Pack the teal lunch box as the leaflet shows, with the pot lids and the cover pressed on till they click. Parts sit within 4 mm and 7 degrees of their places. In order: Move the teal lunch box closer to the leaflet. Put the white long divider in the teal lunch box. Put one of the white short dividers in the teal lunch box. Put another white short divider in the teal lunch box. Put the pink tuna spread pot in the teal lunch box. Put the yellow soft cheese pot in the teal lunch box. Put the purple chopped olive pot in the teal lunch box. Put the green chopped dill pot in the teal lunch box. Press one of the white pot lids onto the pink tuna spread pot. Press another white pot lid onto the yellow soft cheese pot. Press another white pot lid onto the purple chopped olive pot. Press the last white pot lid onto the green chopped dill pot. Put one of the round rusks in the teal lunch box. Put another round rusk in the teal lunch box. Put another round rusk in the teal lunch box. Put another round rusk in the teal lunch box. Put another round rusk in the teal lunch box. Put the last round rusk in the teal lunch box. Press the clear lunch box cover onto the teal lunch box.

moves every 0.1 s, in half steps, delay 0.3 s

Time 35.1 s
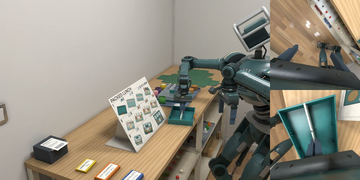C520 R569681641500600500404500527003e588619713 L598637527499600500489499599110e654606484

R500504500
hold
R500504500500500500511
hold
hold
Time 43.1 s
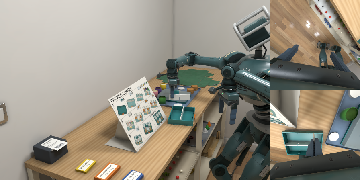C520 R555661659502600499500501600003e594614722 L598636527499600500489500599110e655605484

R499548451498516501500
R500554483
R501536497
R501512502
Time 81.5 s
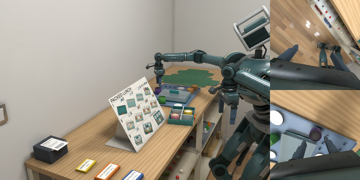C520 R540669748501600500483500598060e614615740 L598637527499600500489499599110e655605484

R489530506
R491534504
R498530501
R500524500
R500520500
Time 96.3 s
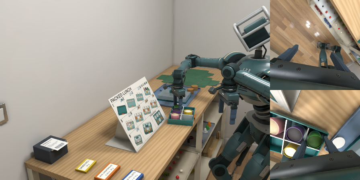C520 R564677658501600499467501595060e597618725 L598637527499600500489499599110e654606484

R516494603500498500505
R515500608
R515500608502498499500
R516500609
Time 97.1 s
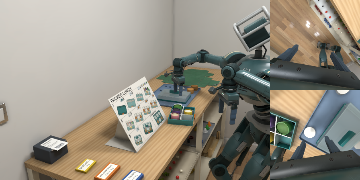C520 R569667689501600499466501594065e622615745 L598637527499600501489499599110e654606484

R515500608
R515500608500498500500
R517500607
R516500605502498499500
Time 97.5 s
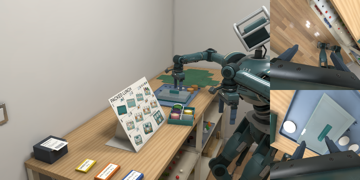C520 R573667715501600500465500594065e639614750 L598637527499600501489499599110e654606484

R516512599502498499500
R514532587e522506500 Le499500498
R511546562
R502552529
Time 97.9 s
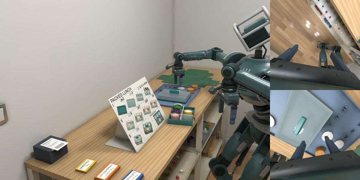C520 R576667739500600500463500593065e649613752 L598637527499600501489499599110e654606484

R502546506
R499522498
hold
hold
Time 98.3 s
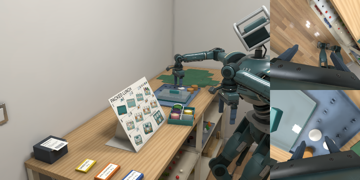C520 R578676752500600500463500593065e652614752 L598637528499600500489499599110e654606484

R498520501500498500500
R498538501
R498542501
R500534500
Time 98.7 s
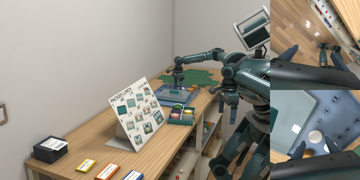C520 R578679752500600500463500593065e652614752 L598637527499600500489499599110e654606484

R500520500
hold
R500500500
R500500500500500500460
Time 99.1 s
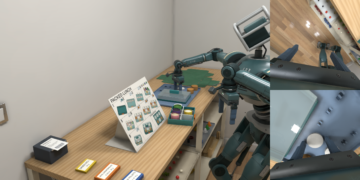C520 R577686752500600500462500593065e650614752 L598637527499600500489499599110e654606484

R500500500500500500460
R500500500500500500460
R500500500500500500490
R500500500500500500490
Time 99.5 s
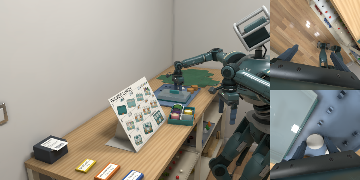C520 R577687752500600500462500593056e650614752 L598637527499600500489499599110e654606484

R500500500500500500490
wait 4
R500486500
R500470500
R500440500
R499416496
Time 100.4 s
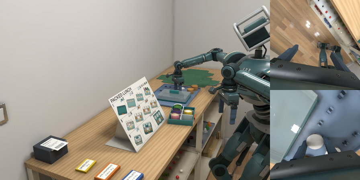C520 R577687752500600500462500593055e650614752 L598637527499600500489499599110e654606484

R497416475500502500500
R492432452
R486460424499500503500
R483486404
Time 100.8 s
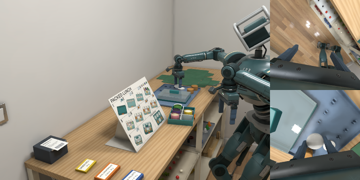C520 R577673751500600500462500593055e652614752 L598637527499600500489500599110e654606484

R483500393499500503500
R482502391497500503500
R483500393
R484500395497500503500
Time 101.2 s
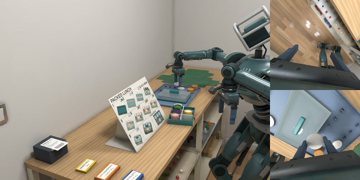C520 R575666734499600500463499593055e649613751 L598637527499600500489500599110e654606484

R483500393
R481500394497500503500
R480500392e427498476 Le500502500
R482500391497500503500e425496471
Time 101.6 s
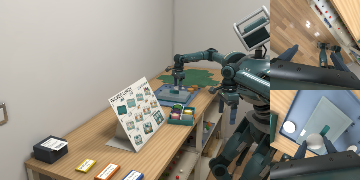C520 R572666714497600499463500593055e639614750 L598637527499600500489500599110e654606484

R483500393e421498466
R484500395499500503500e422500457
R483500393498500505500e421500451
R482500391e421500444
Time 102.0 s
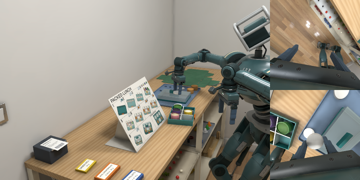C520 R568666688495600497463501593055e623614745 L598637527499600500489500599110e654606484

R483500393497500503500e427496438
R483498393
R483500393497498503500
R483500393
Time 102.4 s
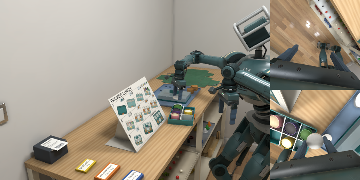C520 R564666665493600497463500593055e606614734 L598637527499600500489500599110e654606484

R486500394497500503500
R487502398
R489512421499500503500
R491522448499500503500
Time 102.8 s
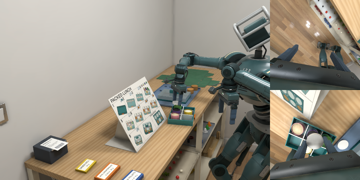C520 R561666645492600496462501593055e591614718 L598636527499600500489500599110e654606484

R495516476
R500506494
hold
hold
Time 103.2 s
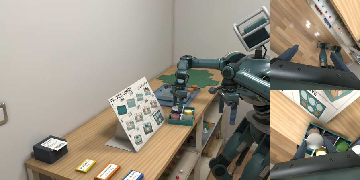C520 R558669627490599495463501593055e583615703 L598637527499600500489500599110e654606484

R491510499
R484520497501500497500
R489522498
R495518498
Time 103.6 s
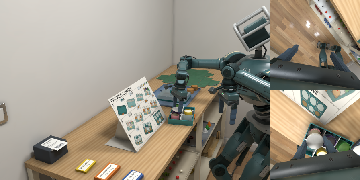C520 R558669627490599495463501593055e582615702 L598637527499600500489499599110e654606484

R497516499
R497512499
R496508500
R496504500
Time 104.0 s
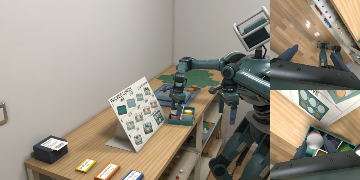C520 R556674626491599495463501593055e582617701 L598637527499600500489499599110e654606484

R497504499502500495500
R499504498506500487500
R500506500507500485500
R501506502506500487500
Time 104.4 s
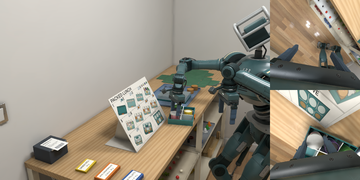C520 R555675626491600495463501593055e582618700 L598637527499600500489499599110e654606484

R503508501503500492500
R502508499
R502512499
R500518500
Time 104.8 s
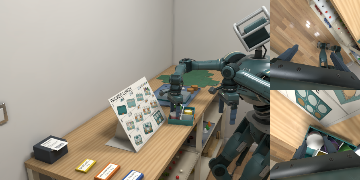C520 R555676626501600499463501593055e581619697 L598637527499600500489499599110e654606484

R500524500
R500530500
hold
hold
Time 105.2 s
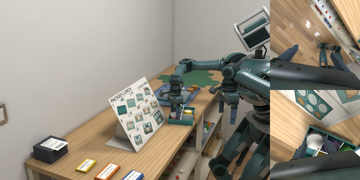C520 R555677626501600500463501593055e580619696 L598636527499600500489499599110e654606484

R501516502
R501504502499500498510
R501502502
R500496500
hold
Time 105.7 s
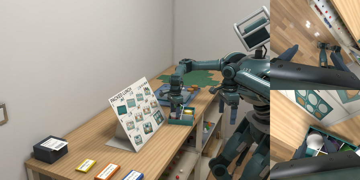C520 R555677626501600500463501593055e580619696 L598637527499600500489499599110e654606484

hold
hold
R500488500
R501474504
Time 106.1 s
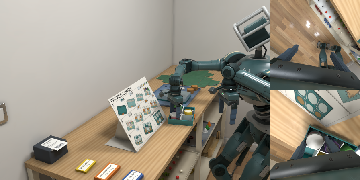C520 R555677626502600500463501593065e581619696 L598636527499600500489499599110e654606484

R505454519e505470519 Le500500500
R510446543
R516460575
R521486599500498500500
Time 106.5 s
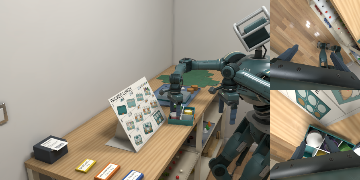C520 R555675626502600499463501593065e581618697 L598636527499600500489499599110e654606484

R524500609
R525502610
R525502610502498499500
R525500610
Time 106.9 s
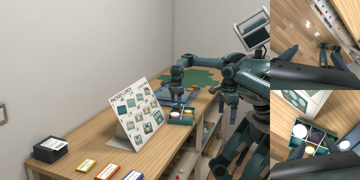C520 R559667644501600499462501593065e586614711 L598637527499600501489499599110e654606484

R525500610
R525500610
R525500610
R525500610502498499500
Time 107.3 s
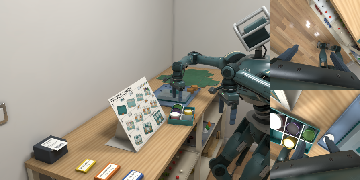C520 R565667667501600499461501592065e600614730 L598637527499600501489499599110e654606484

R524500609
R524500609
R525500610
R527500610502498499500
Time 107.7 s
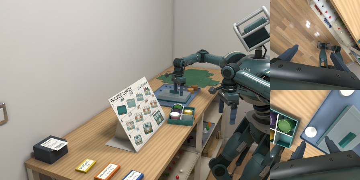C520 R569667688501600499461501592065e620615743 L598637527499600501489499599110e654606484

R527500610
R525500610
R524500609
R527500610499498498500e555502505
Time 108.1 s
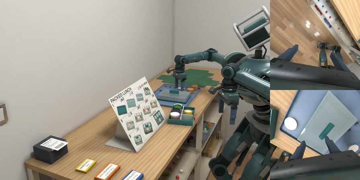C520 R575667715500600500459500591065e638614750 L598637527499600501489499599110e654606484

R527500610e548506501 Le502496499
R526500608
R524500609
R525504606
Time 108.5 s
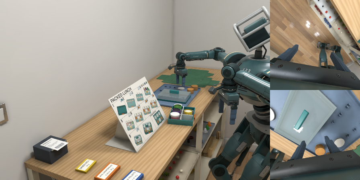C520 R581667738501600499459501591065e652613752 L598637527499600500489499599110e654607484

R524520596502498499500
R520538580
R512552549
R502554516
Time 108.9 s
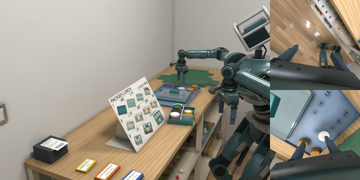C520 R585667758501600499459501591065e659614752 L598637527499600500489499599110e654606484

R498536501
R499512498
hold
hold
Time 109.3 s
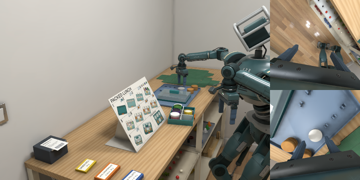C520 R588678770501600500458501591065e659613752 L598637527499600500489499599110e654606484

R496514501
R493530503
R494534502
R499528503
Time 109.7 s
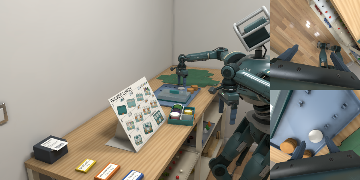C520 R588679770500600500458500591065e659613752 L598637527499600500489499599110e654606484

R500522500e501506502
R500518500
R500510500
R500504500
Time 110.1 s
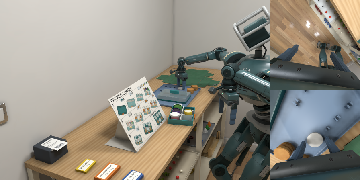C520 R587685770501600500458500591065e657613752 L598637527499600500489499599110e654606484

hold
R500500500500500500460
R500500500500500500460
R500500500501500502460
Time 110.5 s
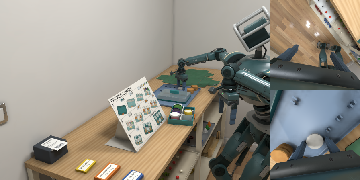C520 R587687770501600500458500591065e656614752 L598636527499600500489499599110e654606484

R500500500501500502490
R500500500500500500490
R500500500500500500490
hold
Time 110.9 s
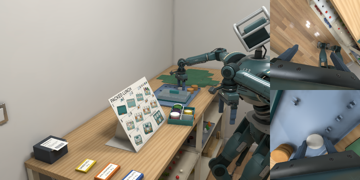C520 R587687770500600500458500591055e657614752 L598637527499600500489499599110e654606484

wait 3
R500474500
R500446500
R499416498
R496404491
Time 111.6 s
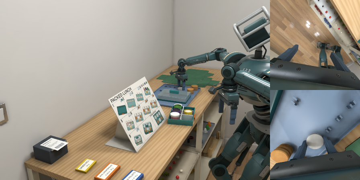C520 R587687770500600500458500591055e657614752 L598637527499600500489499599110e654606484

R487426456
R476460419498500501500
R468484399
R466496393497500503500
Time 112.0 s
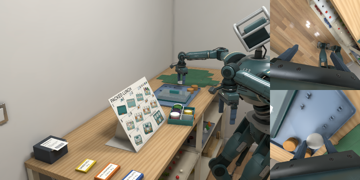C520 R586671769499600501458499591055e659613752 L598637527499600500489499599110e654606484

R465500391
R465502391497500503500
R466502393
R466500393497500503500
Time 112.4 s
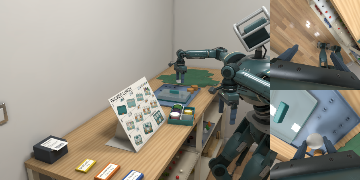C520 R580666750498600500458499591055e656613752 L598637527499600500489500599110e654606484

R467500391
R468500392497500503500
R467500391e428496485 Le501500502
R470500392497500503500
